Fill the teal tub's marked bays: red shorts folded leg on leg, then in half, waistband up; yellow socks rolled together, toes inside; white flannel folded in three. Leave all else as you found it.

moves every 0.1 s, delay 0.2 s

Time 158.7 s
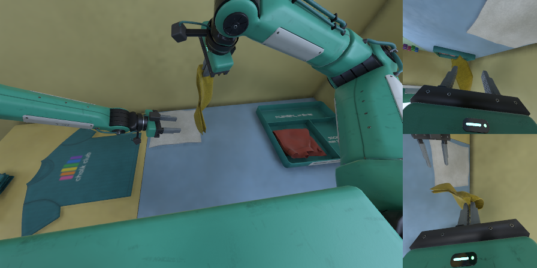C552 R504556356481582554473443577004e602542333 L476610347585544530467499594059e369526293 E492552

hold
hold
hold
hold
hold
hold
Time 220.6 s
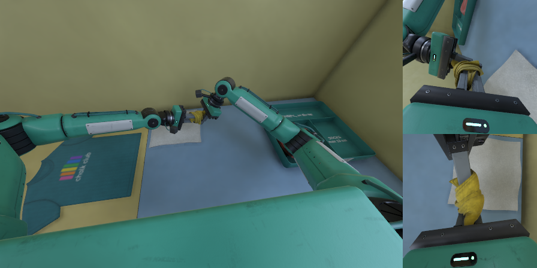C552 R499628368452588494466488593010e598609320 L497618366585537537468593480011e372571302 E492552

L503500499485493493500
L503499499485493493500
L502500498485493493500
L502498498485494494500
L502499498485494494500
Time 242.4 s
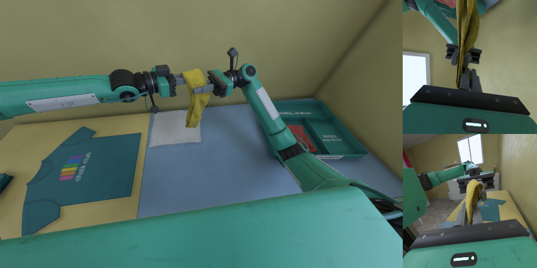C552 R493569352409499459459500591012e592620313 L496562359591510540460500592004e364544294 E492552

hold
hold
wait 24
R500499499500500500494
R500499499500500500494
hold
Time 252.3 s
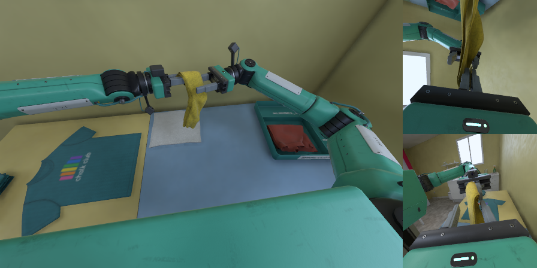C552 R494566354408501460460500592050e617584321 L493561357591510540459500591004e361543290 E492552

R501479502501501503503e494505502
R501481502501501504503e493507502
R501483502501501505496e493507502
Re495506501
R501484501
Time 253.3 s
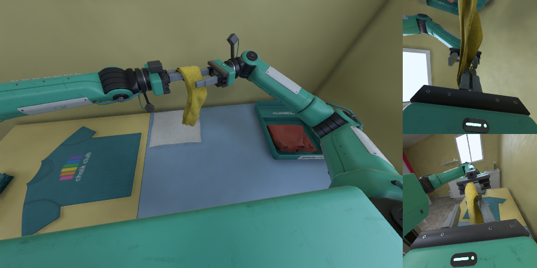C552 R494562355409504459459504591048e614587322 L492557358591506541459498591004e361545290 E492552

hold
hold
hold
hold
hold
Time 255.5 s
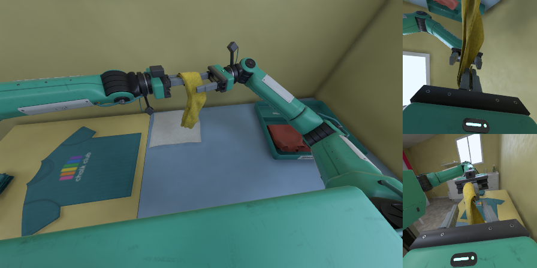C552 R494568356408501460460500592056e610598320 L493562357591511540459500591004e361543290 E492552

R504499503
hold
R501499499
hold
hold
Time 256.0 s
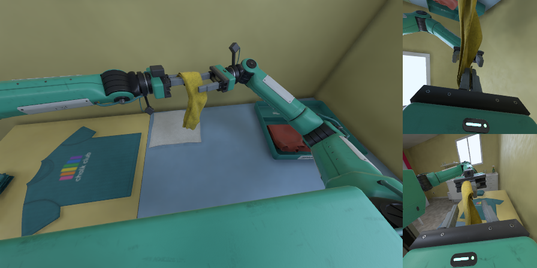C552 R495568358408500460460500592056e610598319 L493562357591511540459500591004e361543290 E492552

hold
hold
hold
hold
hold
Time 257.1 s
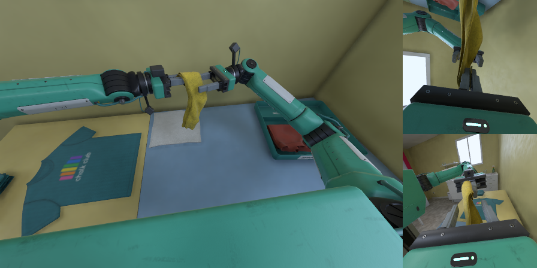C552 R495568358408500460460500592056e611598319 L493562357591511540459500591004e361543290 E492552

R501493499
R501493499
R500494499
R500494500
R500494500500499500503
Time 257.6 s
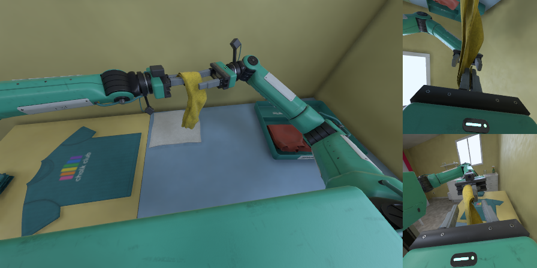C552 R496565358408500460460500592056e611596320 L493562357591511540459500591004e361543290 E492552

R500494499
R500493499500500500495
R500493499500500500491
R499495499
R497496499500500500490
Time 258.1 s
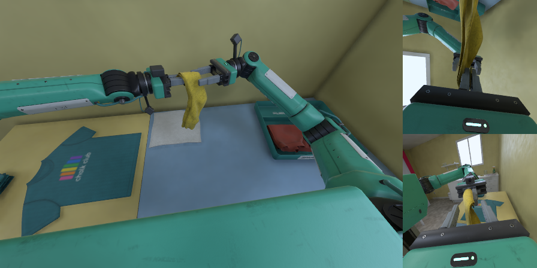C552 R496561358408500460460500592050e610595321 L493562357591511540459500591004e361543290 E492552

R497497499
hold
R499499499
hold
hold
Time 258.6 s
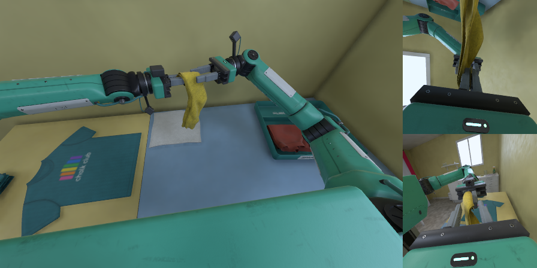C552 R495560358409500460460500591040e609594322 L493562357591511540459500591004e361543290 E492552

R501499499501500500485
hold
R500499499500501501500
R500499499500501501485
hold
hold
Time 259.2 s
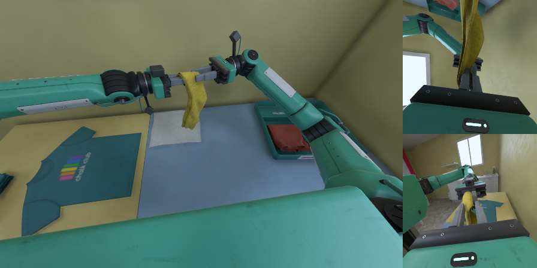C552 R494560358408500460460500592025e609595322 L493562357591511540459500591004e361543290 E492552

hold
R500499499500499500495
R500499499500499500495
hold
hold
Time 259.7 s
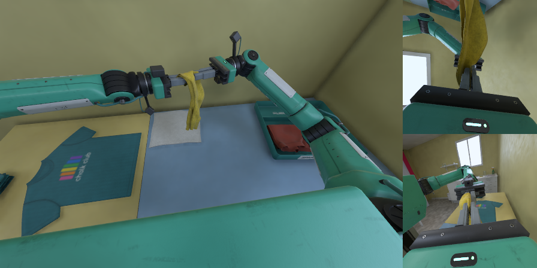C552 R494560359408500460460500592006e609595322 L493562357591511540460500592004e362542291 E492552

hold
hold
hold
hold
hold
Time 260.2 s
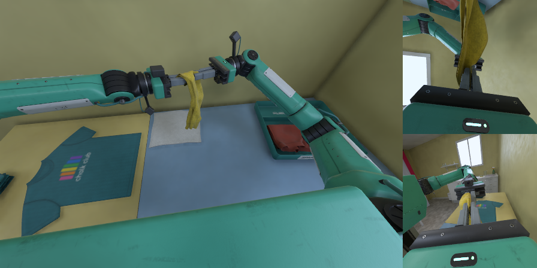C552 R494560359408500460460500592006e609595322 L493562357591511540460500592004e362542291 E492552

hold
R501499498500500500500
hold
hold
hold
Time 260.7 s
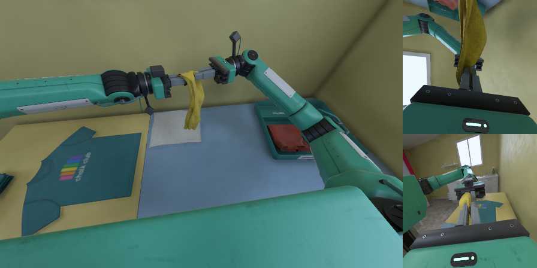C552 R494560359408500460460500592006e609595322 L493562357591511540460500592004e362542290 E492552

hold
hold
hold
hold
hold
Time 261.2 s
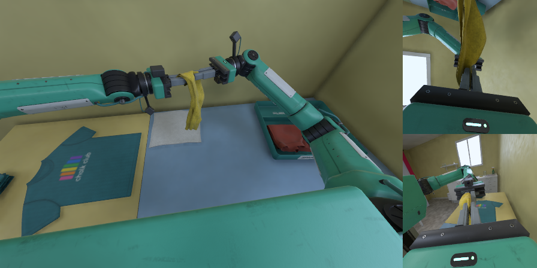C552 R495560359408500461461500592006e609595322 L493562357591511540460500592004e362542291 E492552

hold
hold
hold
hold
hold
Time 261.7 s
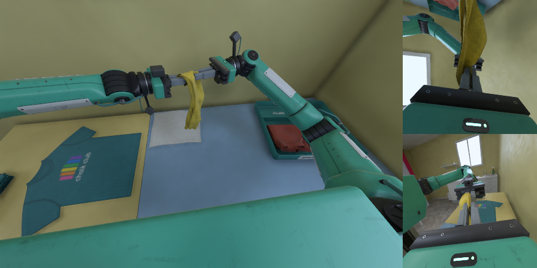C552 R495560359408500461461500592006e609595322 L493562357591511540460500592004e362542291 E492552

hold
hold
hold
hold
hold
hold
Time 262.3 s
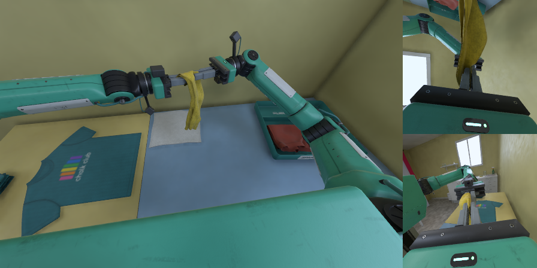C552 R495560359408500461461500592006e609595322 L493562357591511540460500592004e362542291 E492552

hold
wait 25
L499499501500500500515
L498499503500500500514
R500499498 L498498502
L498499501
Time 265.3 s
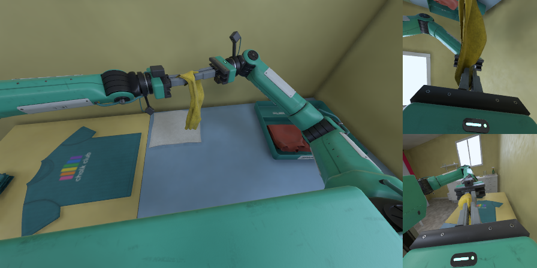C552 R495560359408500460460500592006e609595322 L493562357591511540460500592016e362541290 E492552

L497499500
L495499499
L494498498
L494498498500499500505
L495498497
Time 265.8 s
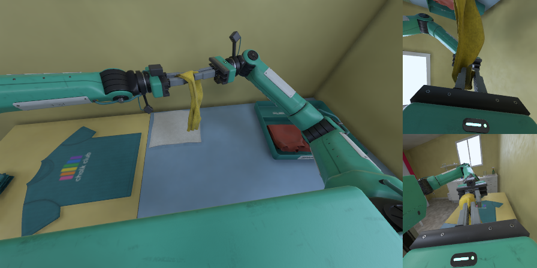C552 R494560359408500461461500592006e609595322 L491562358591511540460500592018e362537289 E492552

L495499497500500500495
L497499496
L499499497500500500492
L501499496
L503499496500500500490
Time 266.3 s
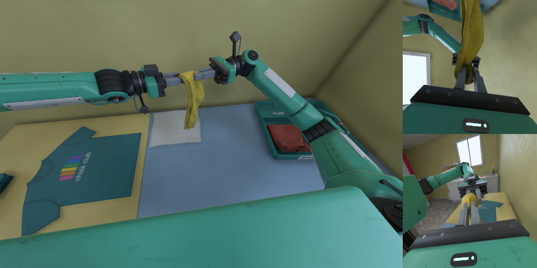C552 R494560358408500460460500592006e609595322 L488561357591511540460500592010e360535287 E492552

L503499495
L502499495
L502499496
L502500497
hold
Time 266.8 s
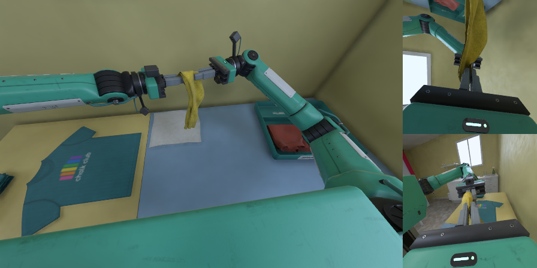C552 R494560359408500460460500592006e609595322 L489561356591511540460500592004e360537287 E492552

hold
hold
hold
hold
hold
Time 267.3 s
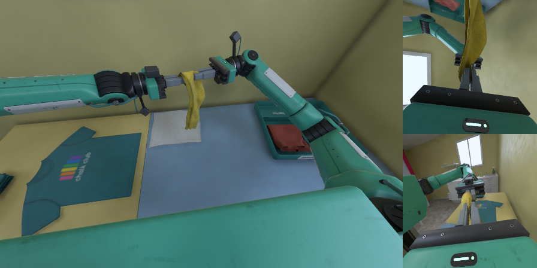C552 R495560359408500460460500592006e609595322 L489561355591511540460500592004e360538287 E492552

hold
hold
hold
hold
hold
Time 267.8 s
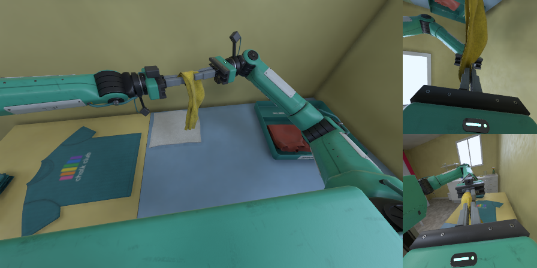C552 R495560359408500460460500592006e609595322 L489561355591511540460500592004e360538287 E492552

hold
hold
hold
hold
hold
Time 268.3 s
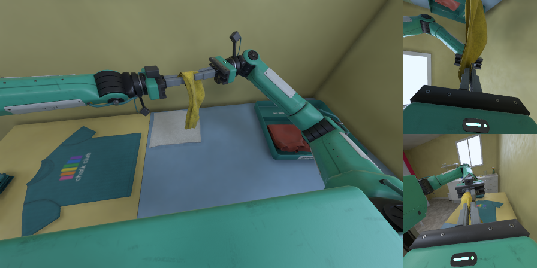C552 R495560359408500460460500592006e609595322 L489561355591511540460500592004e360538287 E492552

hold
hold
hold
hold
hold
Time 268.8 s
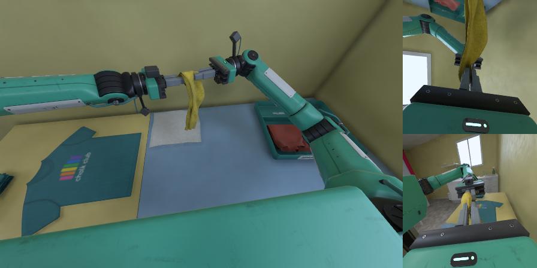C552 R495560359408500460460500592006e609595322 L489561355591511540460500592004e360538287 E492552

hold
hold
hold
hold
hold
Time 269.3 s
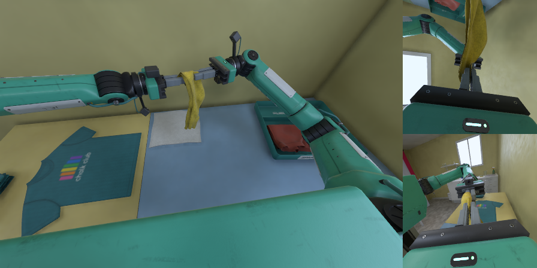C552 R495560359408500460460500592006e609595322 L489561355591511540460500592004e360538287 E492552

hold
hold
hold
hold
hold
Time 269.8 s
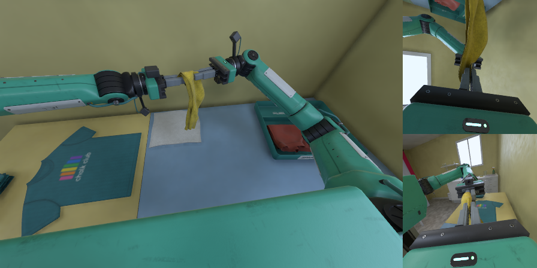C552 R495560359408500460460500592006e609595322 L489561355591511540460500592004e360538287 E492552

R500497499 L501497498
R500492499e499491501 L501492498e500496502
R500486498e500484501 L500486499e500489502
R500480498e499481501 L500480499e501480502
R500475498e497479502 L501476498e502474501
R500473499e497477502 L501474499e502472501
R500475499e498478502 L501476499e502474501
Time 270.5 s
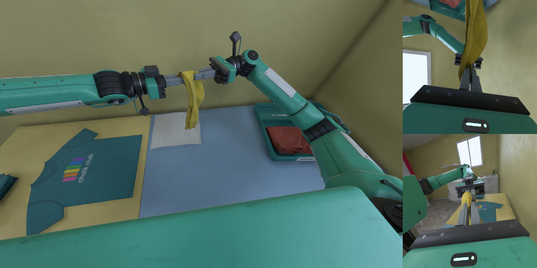C552 R495560358408500460460500592006e609594322 L489561355591511540460500592004e359539287 E492552

R500479499e498480501 L501479499e502478502
R500480499e498480501 L501479499e501479502
R500479499e498480501 L500479499e501478501
R500479498e498480501 L500479498e501478501
R500479498e498480501 L501479498e501478502
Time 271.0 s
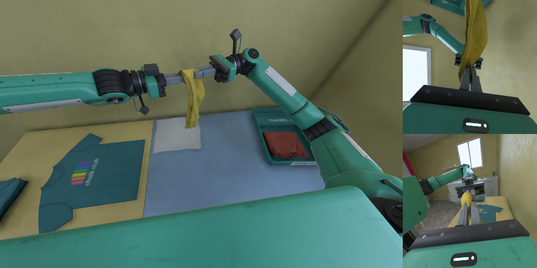C552 R495559359408500460460500592006e609594322 L489560355591511540460500592004e360538287 E492552

R500478499e498479501 L501478499e502477502
R500479499e498479501 L501479499e502478502
R500480498e498480501 L501480498e501479502
R500483498e499482500 L501483498e501483502
R500488499e498486500 L500488499e501488502
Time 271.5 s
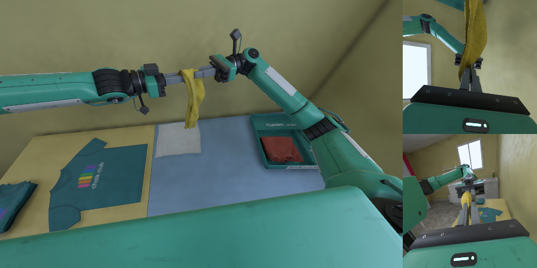C552 R495559359408500460460500592006e609594322 L489560355591511540460500592004e360538287 E492552

R500495499 Le501494502
hold
hold
hold
hold
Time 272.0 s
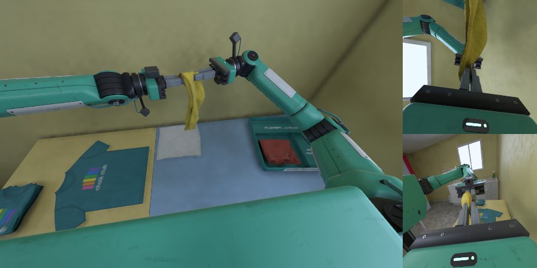C552 R495561359408500460460500592006e609594322 L489561355591511540460500592004e359540287 E492552

hold
hold
hold
hold
hold
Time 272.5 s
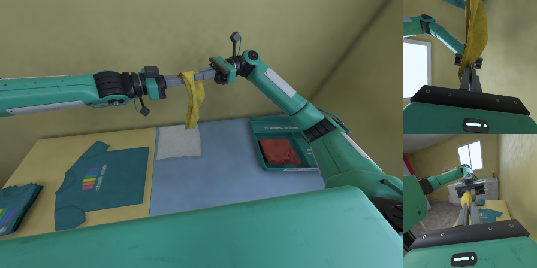C552 R495560358408500460460500592006e609594322 L489561355591511540460500592004e359540287 E492552

hold
R500499498500500500522 L502499498502500497500
R500499498500500500540 L502499498503499494500
R500499499500500500540 L500499498504498492500
R500500499501500500483 L499499499504498492500
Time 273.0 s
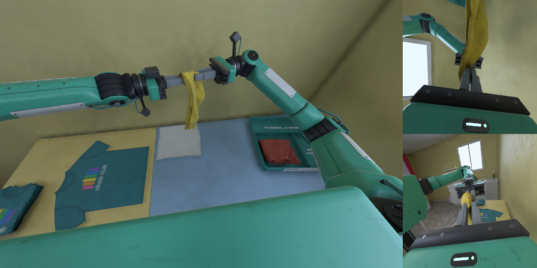C552 R495560358408500460460500592031e609594322 L490561355591507541459500591004e358548288 E492552

R501505497501500499500 L500499499504499492500
R504512495501499498500 L500499498503499493500
R506521494501498497521 L500499499502499496500
R506528493502498496540
R505531494502498496540
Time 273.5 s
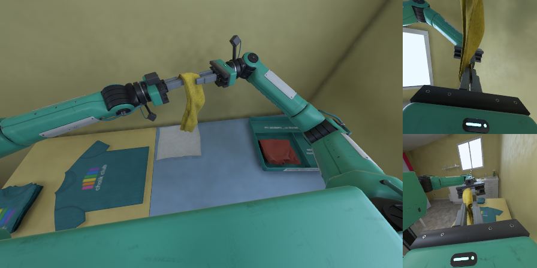C552 R496566357409503459459500591015e611596320 L489561355590493543457500590004e358571286 E492552

R504531496502499496527
R503531498502499496500
R502531499502500496500
R501532499502500496500
R501531499502500497500
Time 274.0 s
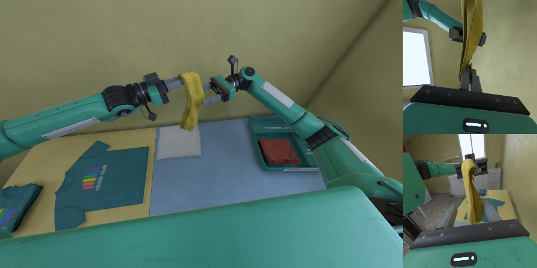C552 R498584356410511458457500590064e613600317 L489561355590493543457500590004e358571286 E492552

R500531499502500497500e500505497
R500530499502500496500
R501529499502500496500
R501526499501500497500
R500519499501500498500
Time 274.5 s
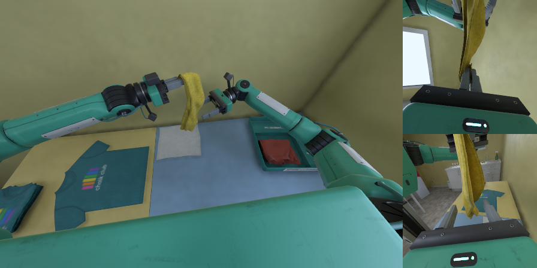C552 R498601356411518458457499590064e613603314 L489561355590493543457500590004e358571286 E492552

R500513499501500498500
R500506498
hold
hold
hold
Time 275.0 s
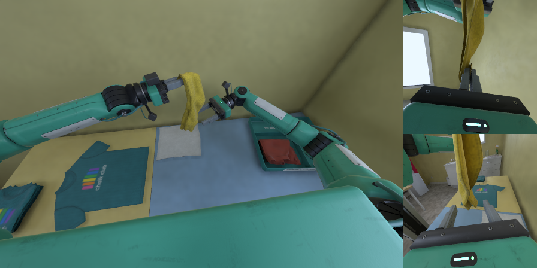C552 R498608356412521458457500590064e613605313 L489561355590493543457500590004e358571286 E492552

hold
R499504499499500502500
R497510498498500505505
R493514497496500508500
R489515495495500510493
R483511492496500508500
R479507490497500506495
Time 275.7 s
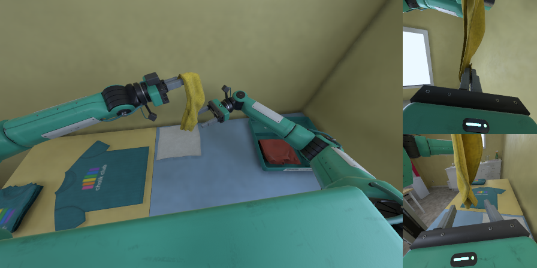C552 R497612355411513457457500590069e611610311 L489561355590493543457500590004e358571287 E492552

R479504488498500504500
R482502489499501502500
R486500491499500502500
R490499494
R495500497
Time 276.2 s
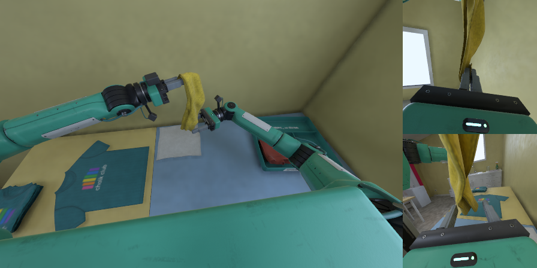C552 R487617350410502457457500590061e603618309 L489561355590493543457500590004e359571286 E492552

R499499498500501500503
hold
R501499499500500500481
hold
hold
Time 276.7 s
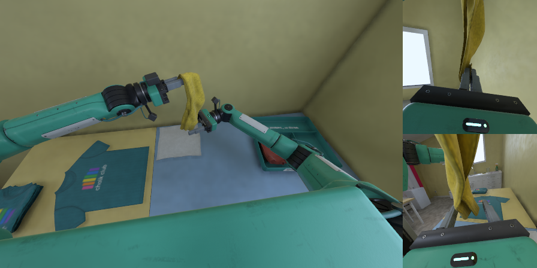C552 R483617349410500457457500590061e602620309 L489561355590493543457500590004e359571287 E492552

hold
R501499499500500500480
hold
hold
hold
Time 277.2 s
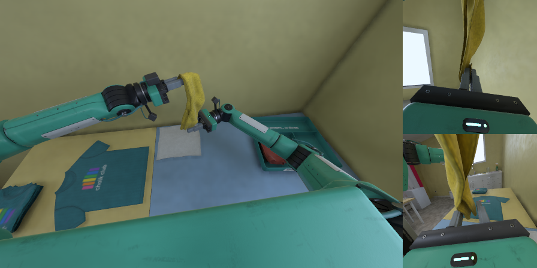C552 R484617349410500457457500590022e602620309 L489561355590493543457500590004e359571286 E492552

R500499499500500500478
hold
hold
hold
hold
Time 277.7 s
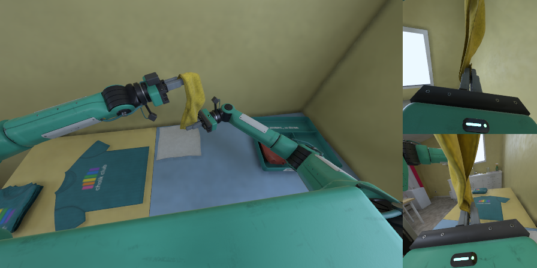C552 R484617349410500457457500590004e602620309 L489561355590493543457500590004e359571286 E492552

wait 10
R501499499
hold
hold
hold
R496504498 L500500498
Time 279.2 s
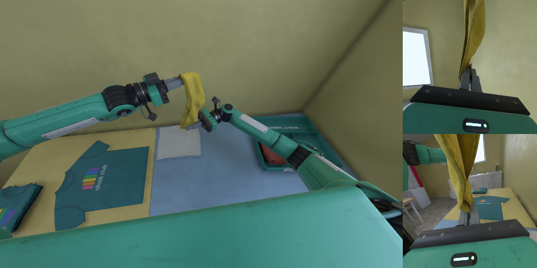C552 R484617349410500457457500590004e602620309 L489561355590493543457500590004e359571286 E492552

R490507496e492502503 L500500499
R486504493501500501500e491502503
R485499492
R486497492
R488496493 L501500498499500500500
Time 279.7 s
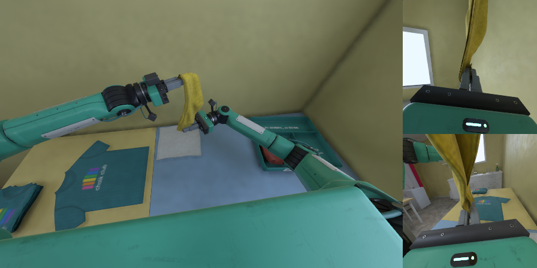C552 R479619347410500457457499590004e599621310 L489561355590493543457500590004e358571286 E492552

R492496495 L501500498494500497500
R497497497 L501499499488501494500
R500496498 L501498499481502490500
R501495499 L501498499476502488500
R502494500 L501500498474502487500
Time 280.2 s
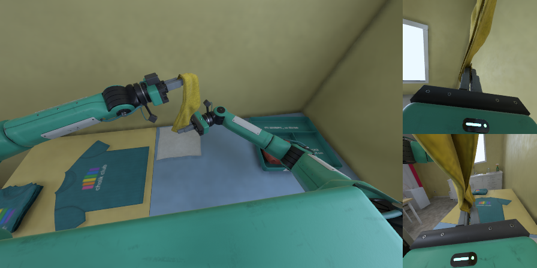C552 R474617345410500457457499590004e597621310 L489561355590493543459514590004e359571286 E492552

R502494500 L501500498473502487500
R501495499 L501499498473502487500
R501495499 L502499498473502487500
R502494500 L502499498473502486500
R502494500 L502499498473502486500
